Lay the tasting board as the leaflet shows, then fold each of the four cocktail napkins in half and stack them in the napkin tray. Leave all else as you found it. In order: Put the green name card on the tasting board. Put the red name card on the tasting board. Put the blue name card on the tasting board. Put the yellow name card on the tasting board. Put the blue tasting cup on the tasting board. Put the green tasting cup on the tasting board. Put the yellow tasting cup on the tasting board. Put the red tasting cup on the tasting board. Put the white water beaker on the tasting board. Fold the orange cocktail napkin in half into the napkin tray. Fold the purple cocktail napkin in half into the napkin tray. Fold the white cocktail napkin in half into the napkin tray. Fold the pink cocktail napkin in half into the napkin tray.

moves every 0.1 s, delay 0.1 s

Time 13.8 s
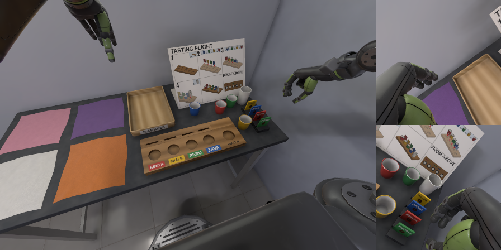C550 R590586353500600500473500596024t515527625i523567625m506567625r490540567l479539560e627540259 L441545361500600500532500405096t515512623i521394624m504394625r487393622l472396602e406533284 E482550

R493513508r500500499
R496507504501501500500
hold
hold
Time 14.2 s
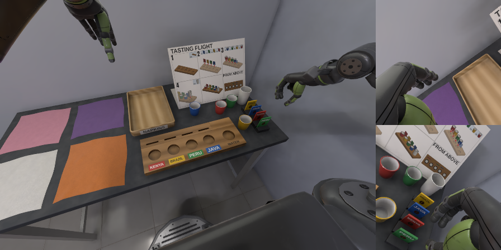C550 R589590356500600500474500597025t515527625i524567625m506567625r490540566l479539560e626541262 L441545361500600500532500405096t515512623i521394624m504394625r487393622l472396602e406533284 E482550

hold
hold
R499499499
R499500499t500502500i500501500m500499500
R498506500t501507499i500498500m500497499r500500499l500500499
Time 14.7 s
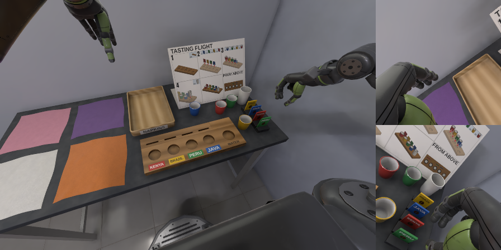C550 R589590356500600500474500597025t515527625i524567625m506567625r490540566l479539560e626541262 L441545361500600500532500405096t515512623i521394624m504394625r487393622l472396602e406533285 E482550

R497514502t500501500i500501500m500499500r500500501l501500500
R497522504t500499500i500498500r500500501
R496526506
R495527506
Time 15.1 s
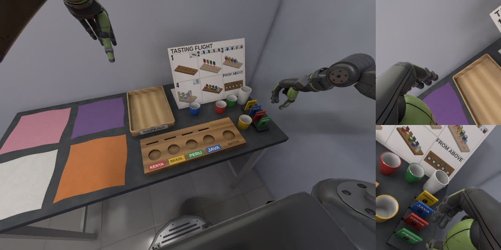C550 R587599358500600500474500597022t515529624i524566625m506566625r490540567l479539560e626542265 L441545361500600500532500405096t515512623i521394624m504394625r487393622l472396602e406533285 E482550

R496527506
R496524505r500500499
R497520503
R497514502
